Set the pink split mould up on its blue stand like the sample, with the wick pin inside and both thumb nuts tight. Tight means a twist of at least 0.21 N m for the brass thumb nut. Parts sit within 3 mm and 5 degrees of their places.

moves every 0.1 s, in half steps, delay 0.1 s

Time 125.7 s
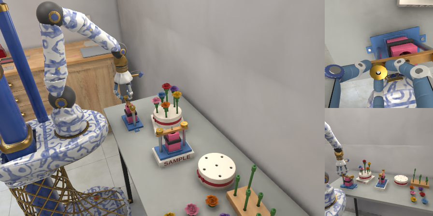C532 R445651524499600500487500401028t500477646i519511646m481511646e395539483

R500500500500380500500i506504500m495503500
R500500500500378500500t500497501
R501500498500378500500t500499501
R501500498500380500500
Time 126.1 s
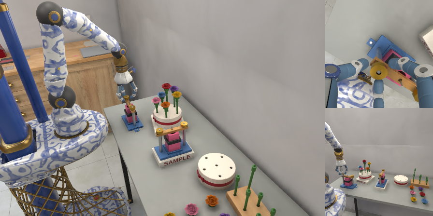C532 R445651524500600500559500419040t500472646i524514646m476513646e395539483

R500500500500380500500
R500500500500380500500
R500498500500380500500
R500498500500380500500
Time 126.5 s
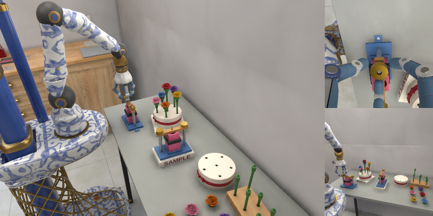C532 R445651523500600500600500504041t500472647i525515646m476514646e395539482

R500500500498378499500
R500500500498378499500
R500500500499380502500
R500500500499380502500
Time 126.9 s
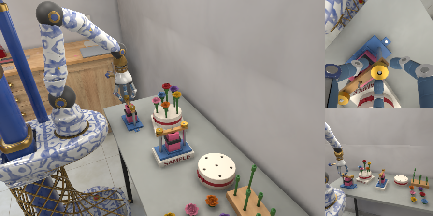C532 R445651523500600500568500573041t500472647i525515646m476514646e395539482

R500500500500380500500
R500500500500380500500
R500500500500380500500
R500500500500380500500
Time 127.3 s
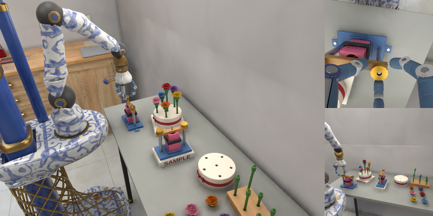C532 R445651523500600500488500599041t500472647i525515646m476514646e395539482

R500498500498380499500
R500498500498378499500
R500500500500378500500
R500500500500380500500
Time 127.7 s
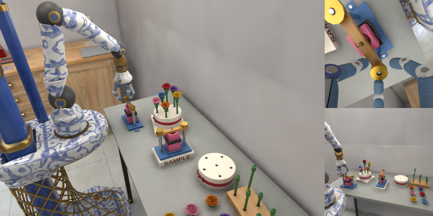C532 R445651524500600500410500545041t500472647i525515646m476514646e395539482

R500500500500384500500
R500500500500406500500
R500500500500434500500
R500500500500464500500
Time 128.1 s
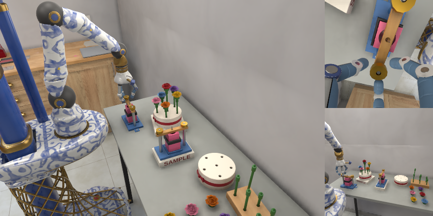C532 R445651524500600500404500472041t500472647i525515646m476514646e396539482

hold
hold
hold
R498498499500508500500t500506500i496498500m504498500
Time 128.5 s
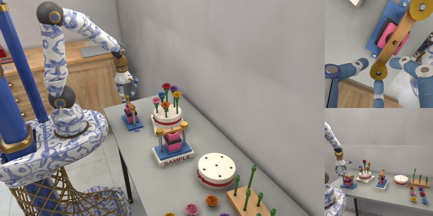C532 R445651524500600500407500462041t500472647i525515646m476514646e396539482

R500498500500518500500t500511500i491495500m509495500
R500500500500540500500t500512500i490495500m509495500
R501500498500566500500t500505500i491495500m505497500
R499500497500592500500t500502499i500499500m501500500
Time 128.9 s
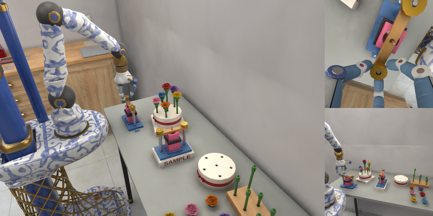C532 R445651524500600500402500482026t500480648i519511647m482511647e395539482

R498500499500610500500t500510495i490494494m511493494
R500502500500620500500t500518491i481489488m521487487
R500500500500622500500t500522489i476487485m525484484
R500500500500620500500t500522488i475487484m526484483
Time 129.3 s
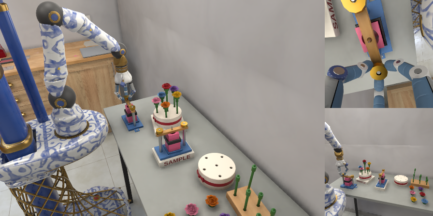C532 R445651524500600500413500549024t500481647i517509646m482511646e395539482

R500500500500620500500t500523488i474486483m527483482
R500498500500622500500t500522488
R500498500500622500500
R500500500500620500500i473487483
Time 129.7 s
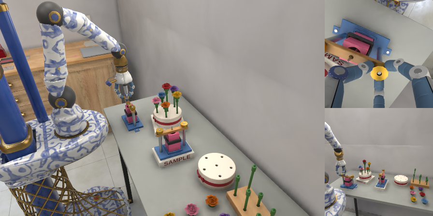C532 R445651523500600499493501600022t500482646i517509646m483510646e396539483

R500500500501620498500
R500498500501622498500
R501498498502622501500
R501500498502620501500
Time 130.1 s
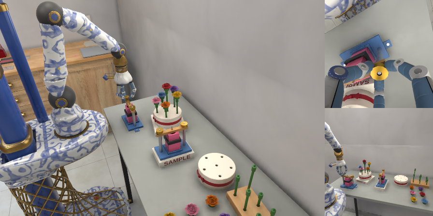C532 R444651524500600499572501569022t500482646i517509646m483510646e395539483

R501498498500620500500
R501498498500620500500
R501500498501620498500
R501500498501622498500
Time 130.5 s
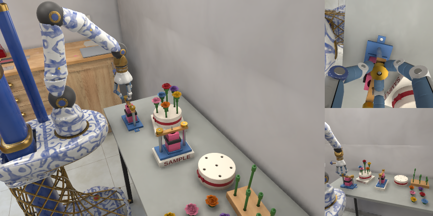C532 R444652524499600500600501500022t500482646i517509646m483510646e396539483

R501498498500622500500
R502498497500620500500
R500500496500620500500
R500500496500622500500
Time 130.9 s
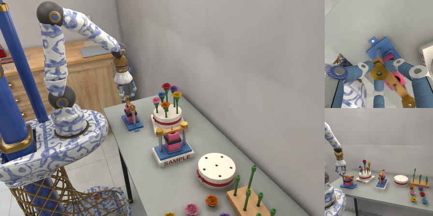C532 R445652524500600500556500417022t500482646i517509646m483510646e395539483

R499498497500622500500
R499498497500620500500i473488483m526484482
R499500497500616500500
R499500497500594500500
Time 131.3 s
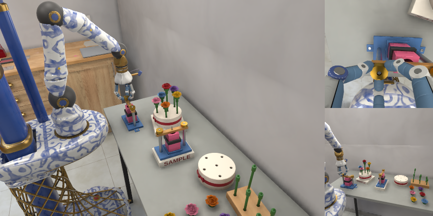C532 R445652524500600500482500402022t500482646i517509646m483510646e395539483

R499498497498566499500
R499498497498536499500
hold
hold
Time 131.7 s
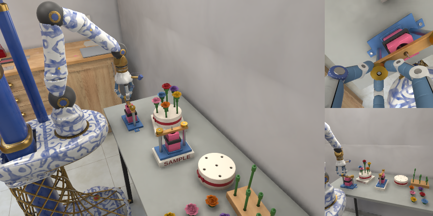C532 R445652524500600500436500423022t500482646i517510646m483510646e395539483

hold
R498498496499492502500t500511495i485494493m514491493
R498498496499482502500t500499500i499500500m501500500
R499500497500458500500i501500500m500501500
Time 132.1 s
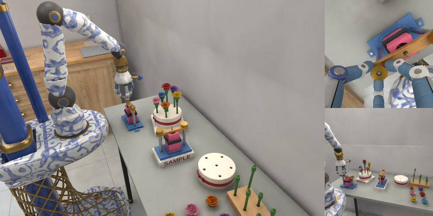C532 R445652524500600500438499422023t500481647i517510646m482509646e395539483

R498500499500432500500t500499500i502501500m500501500
R498500499500406500500t500499499m499502499
R498500499500390500500t500499499i502501499
R500500500500382500500t500493499i506503500m494504500
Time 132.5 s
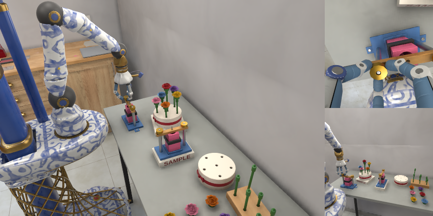C532 R445652524500600500476500403028t500478647i519511646m480510646e395539483

R500500500500380500500t500492500m495503501
R501498498500378500500t500494501
R501498498500378500500t500499500
R500500500500380500500t500501500
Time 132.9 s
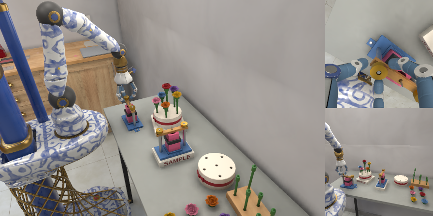C532 R445652523500600500559500419041t500470646i524514646m476514647e395539483

R500500500498380499500
R500500500498380499500
R500500500499380502500
R500500500499380502500
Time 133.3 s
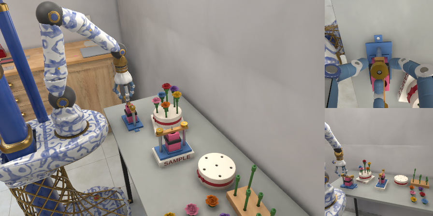C532 R445652523500600500600500504041t500471646i525514646m475514647e395539483

R500500500500378500500
R500498500500378500500
R500498500500380500500
R502500501500380500500
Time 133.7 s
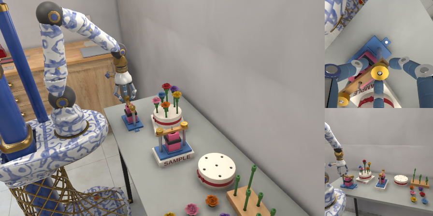C532 R445651523500600500560500580041t500471646i525514646m475514647e395539483

R500500500498380499500
R500500500498380499500
R500500500499380502500
R500500500499380502500
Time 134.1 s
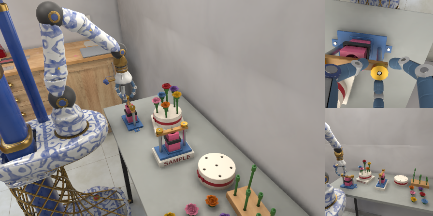C532 R445652523500600500488500599041t500471646i525514646m475514647e395539483

R500500500500378500500
R498500499500378500500
R500498500500380500500
R500500500500380500500
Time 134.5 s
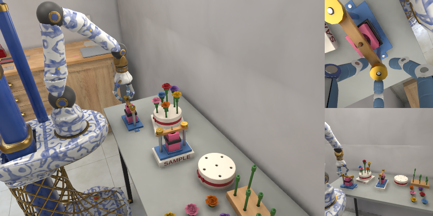C532 R445652523499600500416500554041t500471646i525514646m475514647e395539483

R500500500500384500500
R500500500500406500500
R500498500500434500500
R500500500500464500500
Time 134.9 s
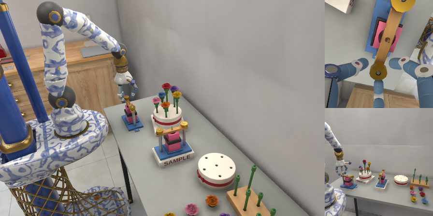C532 R445652524499600500404499472041t500471646i525514646m475514647e396539483

hold
hold
hold
R500498500500508500500t500505500i496498501m505497500
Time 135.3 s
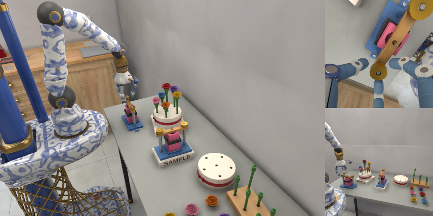C532 R445652524499600500407499462041t500471646i525514646m475514647e396539483

R501498498500518500500t500511500i491495501m510495500
R501500498500540500500t500512500i490495500m511494500
R500500500500566500500t500503499i496498498m505498498
R498500499500592500500t500509495i489494493m513492492
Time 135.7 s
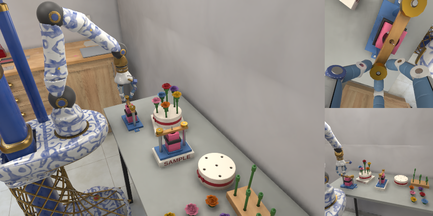C532 R445651524499600500402499483026t500479647i518510647m482511648e396539483

R498500499500610500500t500517491i479488487m521486486
R500500500500618500500t500522488i475486484m526483482
R501498498500620500500m526482482
R501498498500622500500
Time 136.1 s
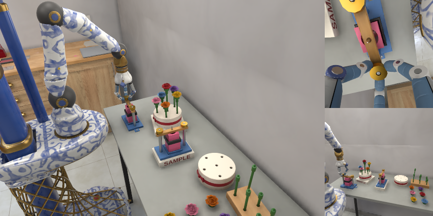C532 R445652524499600500413500549023t500480646i517509645m484512646e395539483

R501498498500622500500i475488484m524480481
R501498498500620500500
R501498498500620500500m524479481
R501498498500622500500
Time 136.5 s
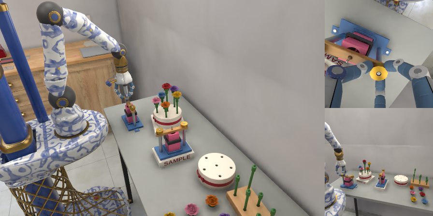C532 R445652524500600500492500600022t500481645i517509645m485512646e395539483

R501498498500622500500
R501498498500620500500
R501496498500620500500m523478482
R499496497500622500500
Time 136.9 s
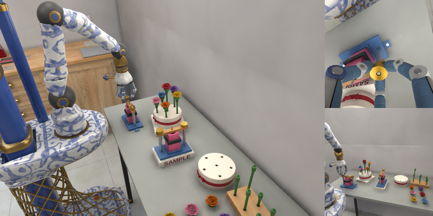C532 R445652524500600500564500577022t500480645i517509645m484512646e395539483

R499498497500622500500
R499498497500620500500
R499496497500620500500
R499496497500620500500t500521489i475489485m523477481
